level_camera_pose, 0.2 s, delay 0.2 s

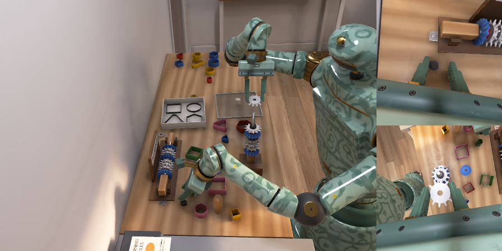R 182 643 969, -4 92 -38, -100 0 9, 39. L -69 886 787, -53 84 15, 24 -2 97, 37. Base. Camera 937, -4 61 79, 100 6 0
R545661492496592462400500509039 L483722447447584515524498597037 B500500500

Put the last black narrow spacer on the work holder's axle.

R545661492496592462400500509030 L482721444
